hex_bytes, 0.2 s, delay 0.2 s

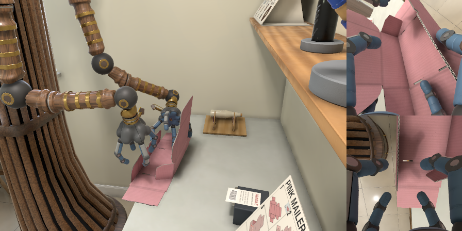R -154 610 990, 7 97 23, 52 16 -84, 88, tips 0 -54 179, 55 0 179, 1 54 179, -55 0 179. L -28 648 1216, -4 40 -91, -98 17 12, 166, tips 0 90 179, 71 0 179, 0 -96 179, -69 -2 179. Base. Camera 1490, -1 40 92, 100 2 0

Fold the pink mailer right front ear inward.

5FF7648547F47D681A8B180080080080080080080080080080080080080080080080080080037F8008008008008008007FF7F37FA800800800800800800
